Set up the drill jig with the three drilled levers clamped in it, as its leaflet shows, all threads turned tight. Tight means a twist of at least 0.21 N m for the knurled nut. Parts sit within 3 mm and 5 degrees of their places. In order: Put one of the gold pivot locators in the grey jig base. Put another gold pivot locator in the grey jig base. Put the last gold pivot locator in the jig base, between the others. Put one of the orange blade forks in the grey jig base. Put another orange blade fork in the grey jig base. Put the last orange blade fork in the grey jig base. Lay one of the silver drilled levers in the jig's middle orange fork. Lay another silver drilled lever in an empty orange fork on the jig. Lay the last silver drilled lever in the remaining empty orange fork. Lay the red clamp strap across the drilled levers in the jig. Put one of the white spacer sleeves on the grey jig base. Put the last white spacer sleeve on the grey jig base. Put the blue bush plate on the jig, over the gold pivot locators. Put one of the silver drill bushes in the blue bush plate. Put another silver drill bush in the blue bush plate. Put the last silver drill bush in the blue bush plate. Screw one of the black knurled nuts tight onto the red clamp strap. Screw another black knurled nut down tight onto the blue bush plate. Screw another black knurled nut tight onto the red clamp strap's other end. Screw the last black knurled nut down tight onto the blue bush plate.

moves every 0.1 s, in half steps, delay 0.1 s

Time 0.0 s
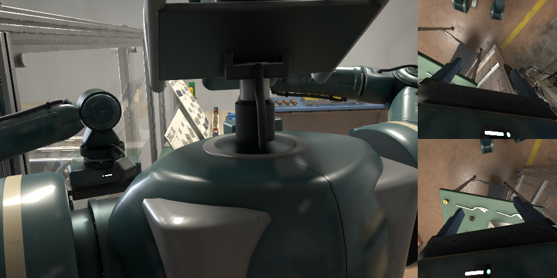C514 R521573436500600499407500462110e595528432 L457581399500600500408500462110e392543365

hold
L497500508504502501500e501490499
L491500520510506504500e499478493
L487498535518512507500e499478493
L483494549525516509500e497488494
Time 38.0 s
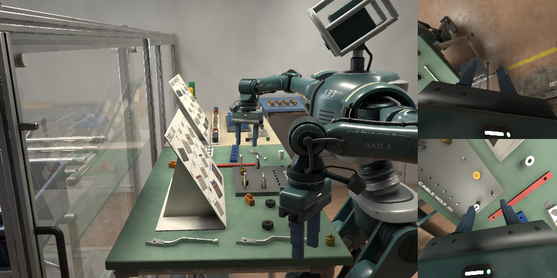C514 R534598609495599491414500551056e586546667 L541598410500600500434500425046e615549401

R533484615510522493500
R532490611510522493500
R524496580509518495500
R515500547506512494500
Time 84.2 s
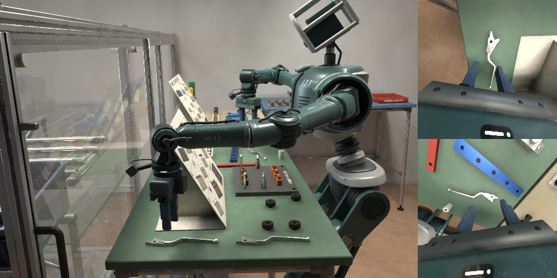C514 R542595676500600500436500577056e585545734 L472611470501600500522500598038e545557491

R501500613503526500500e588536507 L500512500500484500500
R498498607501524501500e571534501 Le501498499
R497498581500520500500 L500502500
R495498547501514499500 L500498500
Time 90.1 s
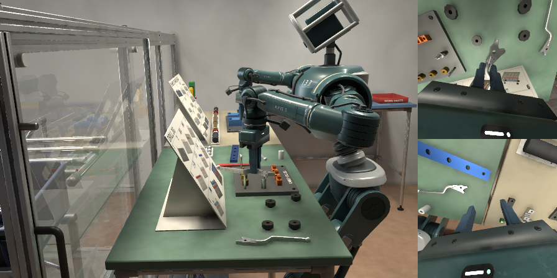C514 R542595702500600500455500589056e607553736 L531595522500600500443500418012e584553468

L507500577500588500500e435510521
L507502577500586500500
L507504577501586499500
L507506577501586499500
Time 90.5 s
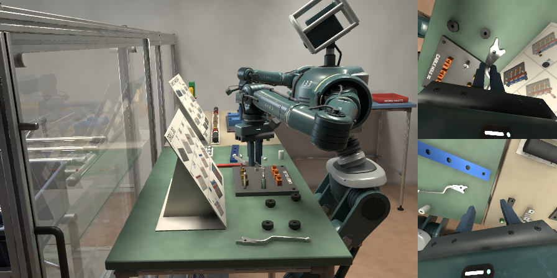C514 R542595702500600500455500589056e607553736 L533596538500600500405500468012e570555472

L507506577501586499500
L507508577500586500500
L507512577500586500500e431510550
L508514575500586500500
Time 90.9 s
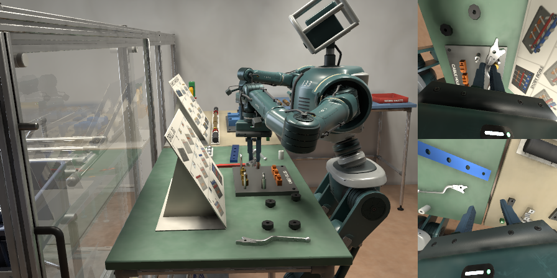C514 R542595702500600500455500589056e607553736 L534597554500600500405501531012e555559482

L509518572501586499500
L509524567501586499500
L507528557503588500500
L508528545503588500500
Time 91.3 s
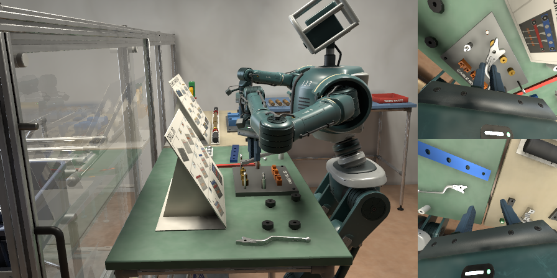C514 R542595702500600500455500589056e607553736 L536602569501600499441501581012e542562494

L505530528500586500500
L503530514500582500500
L500526506500560500500
L501520501500536500500
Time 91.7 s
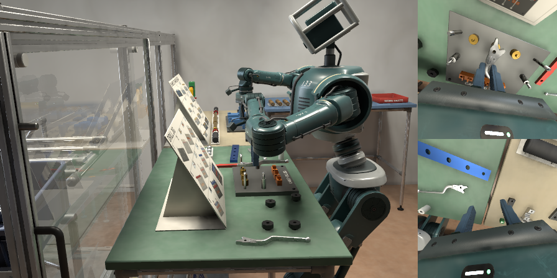C514 R542595702500600500455500589056e607553736 L537608574500600499498501600012e538565500

L500512500500516500500
L500506500
hold
hold
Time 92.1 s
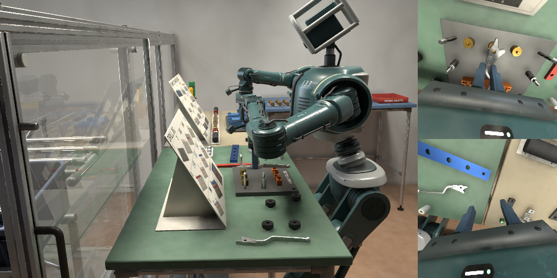C514 R542595702500600500455500589056e607553736 L537610575500600499509501600012e538567500

hold
hold
L500500500
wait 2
L500502500501500499500
L500506500503500500500
L499508499503500500500
L500510500
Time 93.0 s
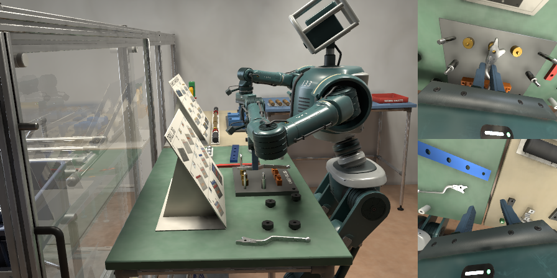C514 R542595702500600500455500589056e607553736 L537611575500600500508500600012e539567500

L500510500
L500512500
L500512500
L500510500
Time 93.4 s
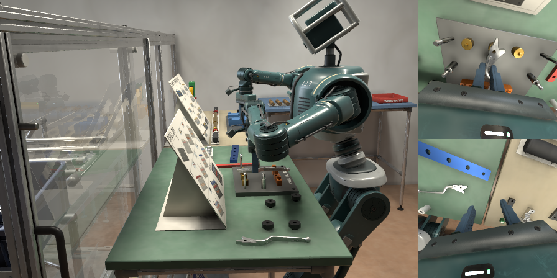C514 R542595702500600500455500589056e607553736 L537614575500600501508499600012e540569499

L500508500
L500508500
hold
hold
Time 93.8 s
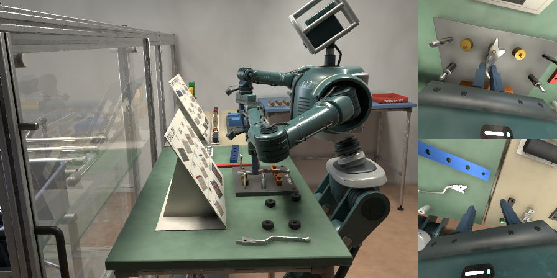C514 R542595702500600500455500589056e607553736 L537615575501600501508499600012e540570499

hold
R497498503500518500482 L500502500500500500540
R493498507500538500500 L500500500500500500540
R488496511500558500500 L500500500500500500540
R483492517500574500500 L500498500500500500532
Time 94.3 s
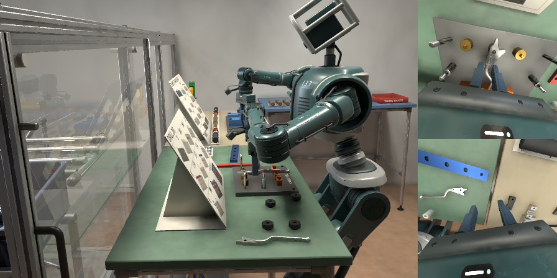C514 R541595703500600500467500594042e607553736 L537615575501600501508499600024e540570499

R478490524500582500500 L500498500
R473490529499584501500 L500494500500498500500
R468494533499582501500 L500486500500490500500
R467498535500582500500 L499478499500480500500
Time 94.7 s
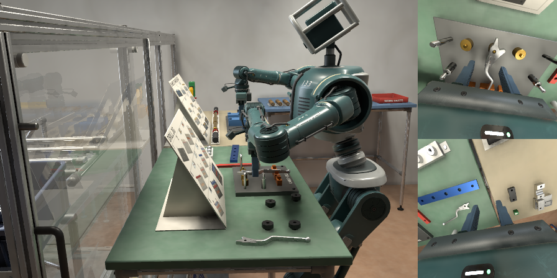C514 R537593708500600500523500597038e605552736 L537615574501600501508499600056e540569499

R468504536500584500500 L499464490500476500500
R470510535501584501500 L500454475500476500500
R470520532501582501500 L501450449500476500500
R473526526500578500500 L501452426500476500500
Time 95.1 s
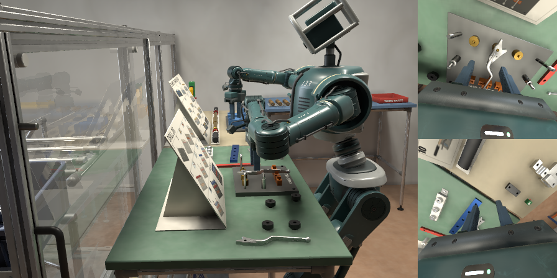C514 R530593715500600500574500567038e601551736 L537608572500600501492499600056e541566497

R481520518500558500500 L502458410500476500500e572462422
R491512511501534501500 L502468398499476501500e592464417
R497504506501516501500 L502476393500476500500
L504482391499476499500
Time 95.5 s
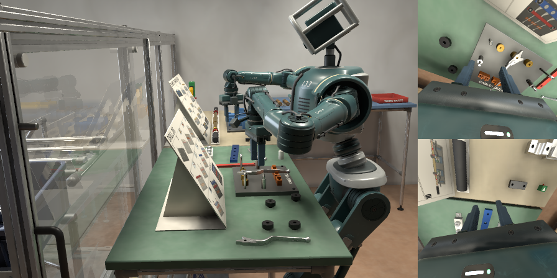C514 R526598719500600500595500530038e598551736 L537599554500600501475499597056e555559481

L502486390499476499500
L501488391499476499500
L501492391497476500500
L501494391497476500500
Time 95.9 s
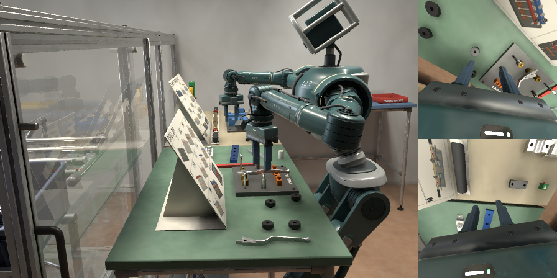C514 R526598720500600500596500528038e598551736 L537596531500600501458499591056e580554469

L502496390500476500500
L502498395500476500500
L501498424499482501500
L499500456497488500500
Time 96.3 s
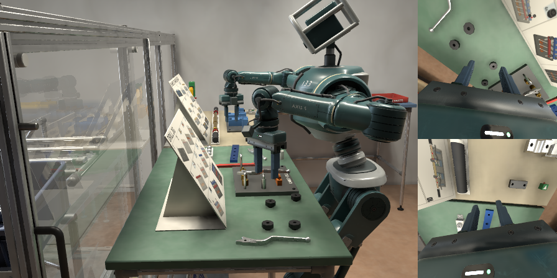C514 R526598720500600500596500528038e598551736 L537595508500600501443499582056e600549466

L499500482499494499500
hold
hold
hold
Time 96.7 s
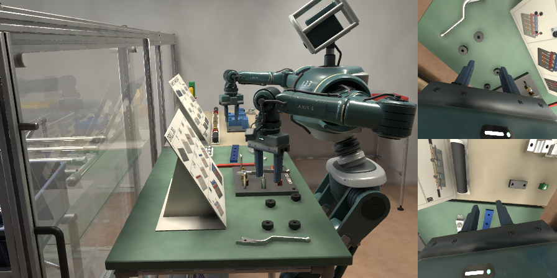C514 R526598720500600500596500528038e598551736 L537595502500600500439500579056e604548466

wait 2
B499503500
B497508500
B495514500
B493519500
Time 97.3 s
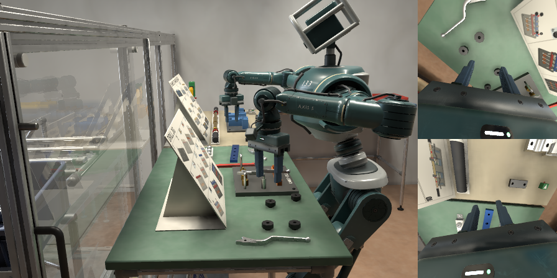C514 R526598719500600500596500528038e599551734 L538595501500600500439500579056e604548465

B491524500
B489528500
B487532500
B486534500
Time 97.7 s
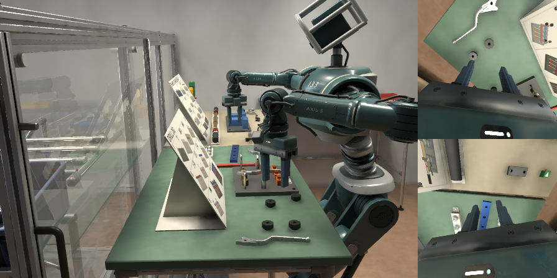C514 R529598709500600500596500528038e602551725 L541595492500600500439500579056e607548455

B486536500
B486537500
B486538500
B486537500
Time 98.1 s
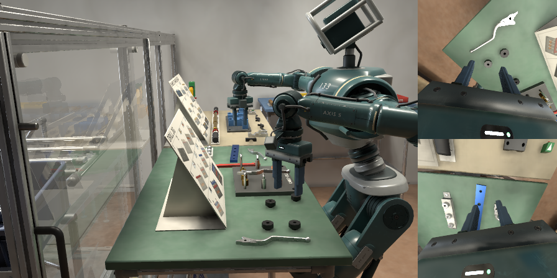C514 R535598694500600500596500528038e608551710 L547595476500600500439500579056e613548440

B486535500
B487532500
B489529500
B491526500
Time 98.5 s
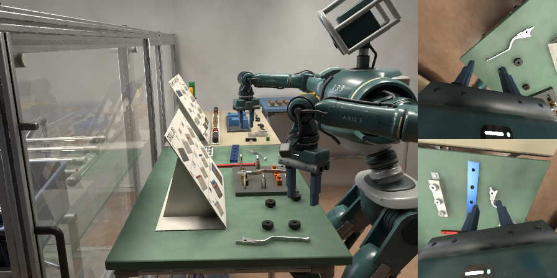C514 R541598679500600500596500528038e613551695 L552595461500600500439500579056e618548425

B492521500
B494516500
B496510500
hold
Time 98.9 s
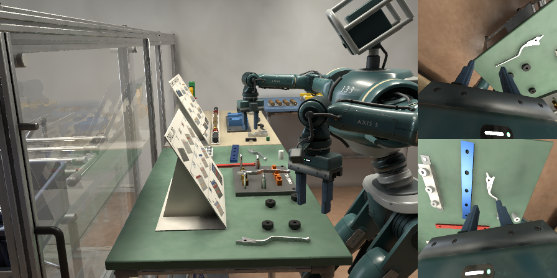C514 R544598669500600501596500528038e617551685 L556595452500600501439500579056e622548416

hold
hold
R500510503
R501520504
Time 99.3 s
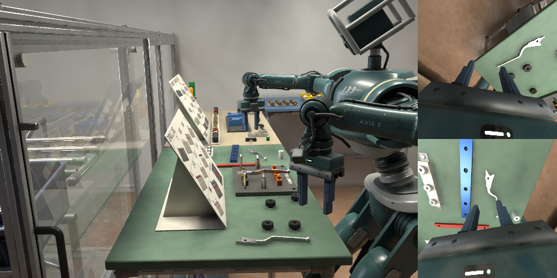C514 R544598669500600500596500528038e617551685 L556595451500600500439500579056e622548415

R501536510
R501548513
R501552510500502500500
R501546504
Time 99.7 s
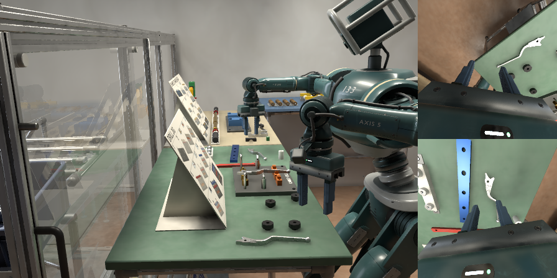C514 R544605670500600500596500528038e618551685 L556595451500600500439500579056e622548415

R501536501
R500526500
R499516499
R499508499
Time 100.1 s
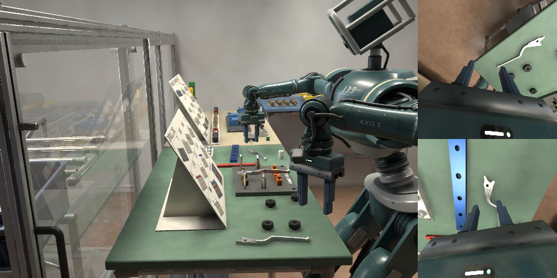C514 R545613671500600500596500527038e618552685 L556595451500600500439500579056e622548415

R500504500
hold
hold
hold
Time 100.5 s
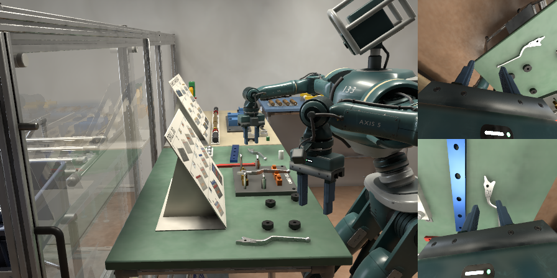C514 R545614671500600501596500527038e618552685 L556595451500600500439500579056e622548415

R501508499
R506518497
R507534496
R506546497
R501542499
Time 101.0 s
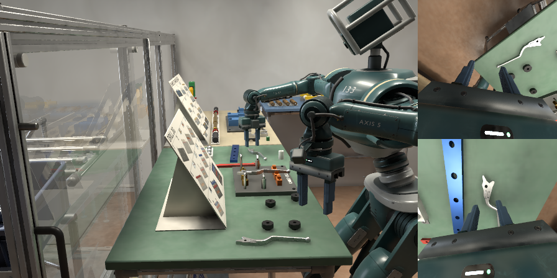C514 R545618670500600500596500527038e618552685 L556595451500600500439500579056e622548415

R500532500
R500518500
R500510500
hold
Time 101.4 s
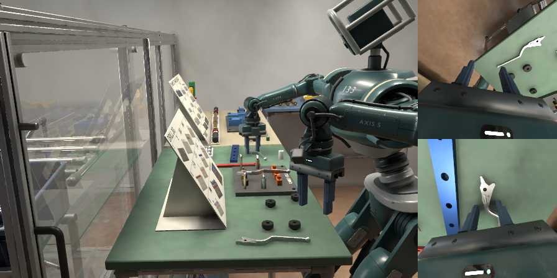C514 R546625670500600501596500527038e617553684 L556595451500600500439500579056e622548415

hold
hold
R500500500499500499462
hold
hold
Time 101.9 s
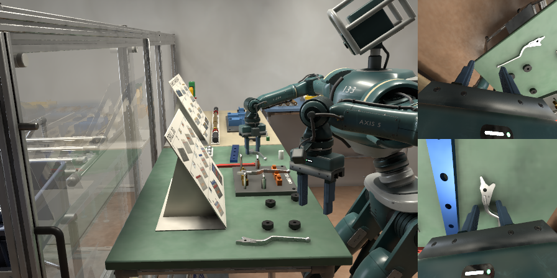C514 R546625670500600500596500527034e617553684 L556595451500600500439500579056e622548415

hold
hold
hold
hold
